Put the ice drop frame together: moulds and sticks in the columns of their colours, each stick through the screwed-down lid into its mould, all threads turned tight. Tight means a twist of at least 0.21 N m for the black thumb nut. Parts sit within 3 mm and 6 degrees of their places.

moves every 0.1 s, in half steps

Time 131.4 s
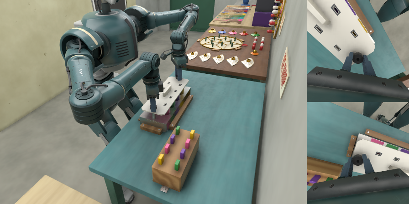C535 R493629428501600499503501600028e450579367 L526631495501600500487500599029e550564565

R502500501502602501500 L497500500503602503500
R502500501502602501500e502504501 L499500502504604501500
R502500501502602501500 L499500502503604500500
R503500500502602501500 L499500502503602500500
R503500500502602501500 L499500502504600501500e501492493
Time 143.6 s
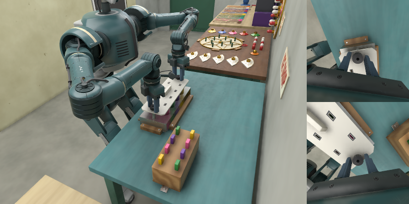C535 R493630428499600500553500415039e451574366 L526631495500600500565500424040e550569565

R500500500500470500500 L500500500500472500500
L500500500500494500500
hold
R500500500500502500483 L500500500500500500483
hold
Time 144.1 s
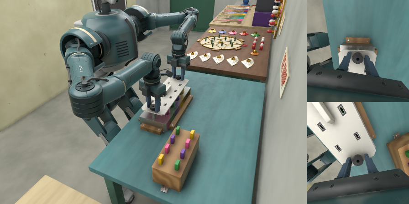C535 R493630428500600500570500429039e451573366 L526631495500600500581500441036e550569566

hold
hold
R500500500500502500500 L500500500500504500500
R500500500500536500500 L500500500500536500493
R500500500500582500493 L500500500500578500504
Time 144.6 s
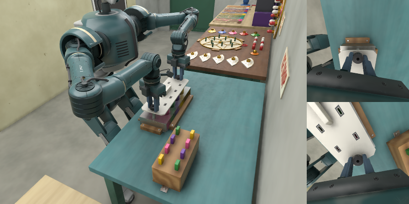C535 R493630428500600500562500422028e451574366 L526631495500600500574500432029e550569566

R500500500500604500504 L500500500502600501500e503492500
R500500500502608501500 L500500500503604500500
R500500500502610501500 L500500500503604500500
R499500502500610503500e501498498 L500500500502606501500
R499500502500608503500 L500500500502604501500e500492500
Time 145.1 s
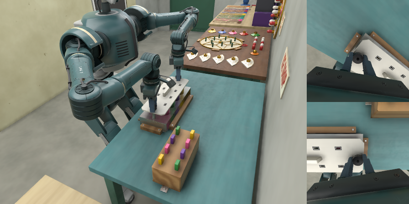C535 R493630428500600500466500406028e450575366 L526631495500600500485500401029e549568566

R499500502502610501500 L500500500502606501500
R502500501500610500500 L501500498503606500500
R502500501502608501500 L501500498503604500500
R502500501502598501500 L501500498503596500500e501494493
R502500501500586500500 L498500499503584500500
